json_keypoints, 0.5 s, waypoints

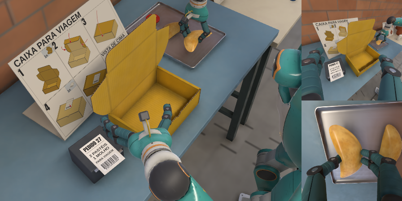R 464 -309 51, 1 2 -100, 93 -36 0, 41, tips 0 -29 145, 12 29 147, -12 29 147. L 487 294 311, 51 -76 -39, -82 -57 3, 126, tips 0 75 145, 12 -74 147, -12 -74 147. Base. Camera 313 773 1013, 18 -60 -78, -96 -29 0
{"right": {"points": [462.6, -310.8, 171.1, 435.6, -297.5, 51.0, 492.2, -319.7, 51.2], "thumb": [0.0, -29.2, 145.3], "index": [11.5, 28.5, 146.8], "middle": [-11.5, 28.9, 146.8]}, "left": {"points": [425.4, 385.2, 358.0, 427.0, 252.1, 313.1, 547.2, 335.0, 309.0], "thumb": [0.0, 75.1, 145.4], "index": [11.5, -74.1, 146.5], "middle": [-11.5, -74.1, 146.5]}, "base": [0.0, 0.0, 0.000]}

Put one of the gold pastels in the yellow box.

{"right": {"points": [414.8, -233.5, 201.0, 401.8, -203.6, 82.0, 449.3, -236.1, 82.6], "thumb": [0.0, -27.6, 145.1], "index": [11.5, 27.1, 146.7], "middle": [-11.5, 27.9, 146.5]}, "left": {"points": [424.8, 384.8, 357.5, 427.3, 251.8, 312.4, 547.3, 335.1, 310.0]}, "base": [-0.1, 0.2, 0.000]}
